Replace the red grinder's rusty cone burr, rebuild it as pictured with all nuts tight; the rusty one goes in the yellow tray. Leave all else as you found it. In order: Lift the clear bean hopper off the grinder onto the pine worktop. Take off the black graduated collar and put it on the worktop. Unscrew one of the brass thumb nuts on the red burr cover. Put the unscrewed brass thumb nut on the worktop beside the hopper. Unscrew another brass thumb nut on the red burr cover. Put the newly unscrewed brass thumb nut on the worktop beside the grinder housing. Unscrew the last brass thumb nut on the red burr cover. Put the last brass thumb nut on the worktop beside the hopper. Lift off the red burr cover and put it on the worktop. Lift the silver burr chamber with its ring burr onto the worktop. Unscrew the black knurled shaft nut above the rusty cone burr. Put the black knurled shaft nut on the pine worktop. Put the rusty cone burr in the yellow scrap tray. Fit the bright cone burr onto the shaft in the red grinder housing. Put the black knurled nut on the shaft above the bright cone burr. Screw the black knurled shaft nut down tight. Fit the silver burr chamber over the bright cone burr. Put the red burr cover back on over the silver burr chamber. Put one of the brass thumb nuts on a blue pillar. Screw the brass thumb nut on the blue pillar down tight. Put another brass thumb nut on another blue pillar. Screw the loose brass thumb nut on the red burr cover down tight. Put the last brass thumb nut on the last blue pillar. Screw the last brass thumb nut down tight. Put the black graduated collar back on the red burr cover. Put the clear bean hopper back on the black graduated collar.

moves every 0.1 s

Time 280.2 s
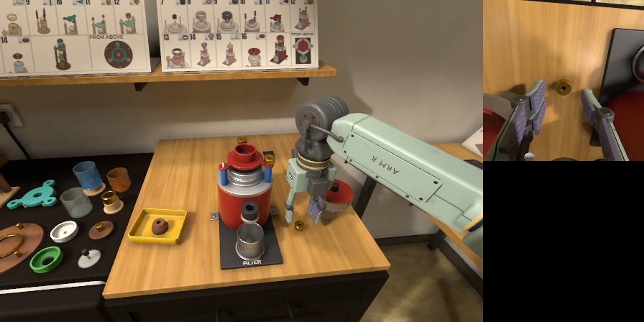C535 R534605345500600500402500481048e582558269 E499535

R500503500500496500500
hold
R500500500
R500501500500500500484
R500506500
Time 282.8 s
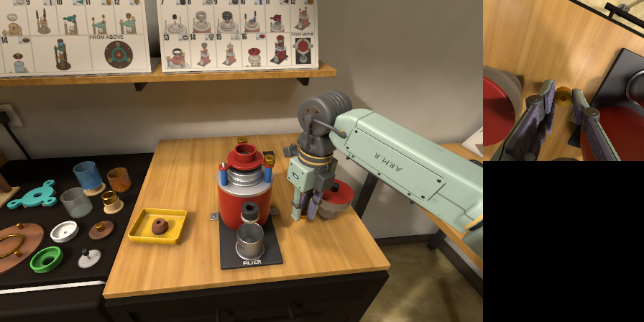C535 R534602345499600500412500453023e581556270 E499535

R499447500500448500500e492480505
R498449500500448500500e490479507
R496450501500446500500e489481510
R491456501500446500500e487479510
R486463501500447500500e487484514
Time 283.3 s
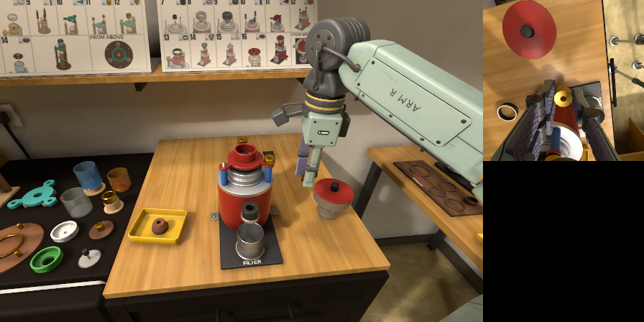C535 R533573345499600500497500400023e576546273 E499535

R481469502500445499500e487489519
R475475502500445499500e486489519
R470482502500447500500e486492522
R466485502500447500500e486496524
R461492503500446500500e484497526
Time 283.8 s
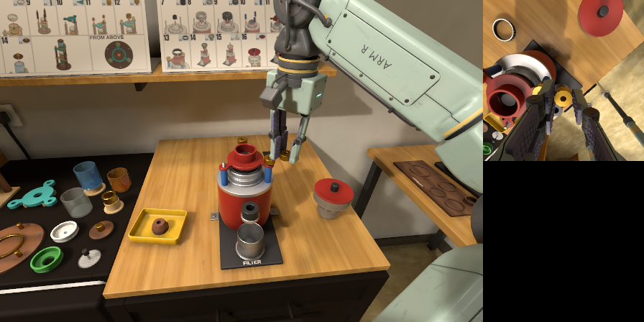C535 R519560346500600500582500443023e569541284 E499535

R457496503500447500500e481497527
R454499503500446500500e479499529
R454500504500447500500e478500529
R459500504500453500500e479500526
R465501502500461501500e482501522
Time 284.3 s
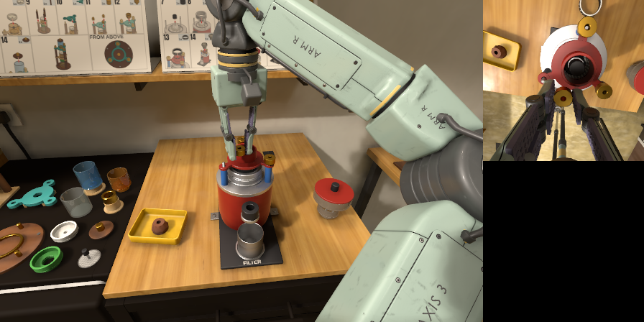C535 R496559348501600500594499533023e558540298 E499535

R477507501500474501500e490505514
R491512501500489501500
R498509500500497500500
R500503500500499500500
hold
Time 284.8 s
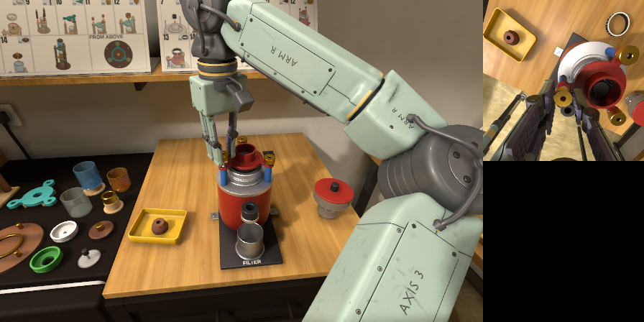C535 R489563348500600500583500555023e555542303 E499535

hold
R501503500
R500507500
R500508500
R500507500
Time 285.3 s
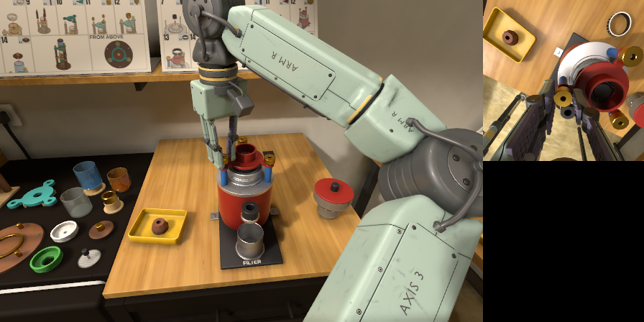C535 R489565349500600500583500555023e556543303 E499535

R500505500
hold
R500501500
hold
R500501500500504500500
R500501500500525500500
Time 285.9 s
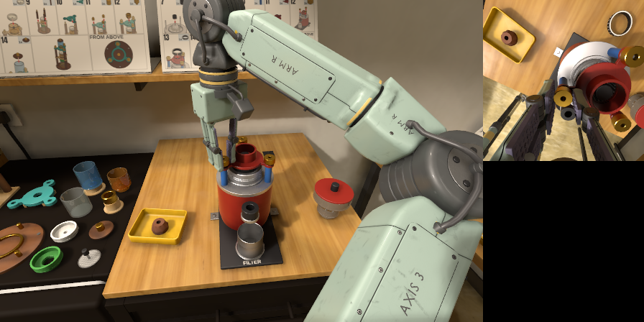C535 R489566349500600500584500554023e556544303 E499535

R500501500500548500500e502479483
R500501500500559500500
R500501500500561500500e499480484
R501501500500561500500e499488490
R501501500500561500500e500496496
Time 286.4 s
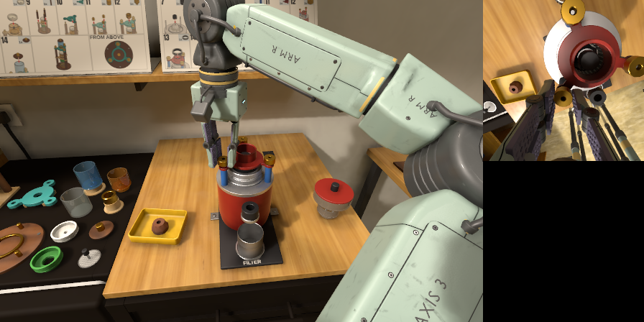C535 R489566349500600500590500457023e556534295 E499535

R501501500500561500500e501502501
R500500500500559500500e501502501
R501500500500541500500e501504503
R501501500500519500510
R501500500500484500507
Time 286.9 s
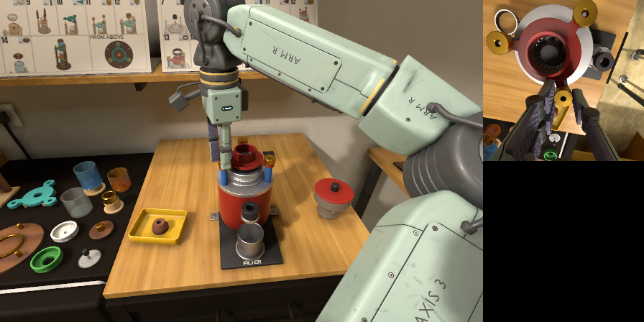C535 R489566348500600500531500405023e556535296 E499535

R501500500500455500500
R500500501500440500500
R499501501500438500500e499516512
R499500500500439500500e499503503
R500499499500439500500e500501501
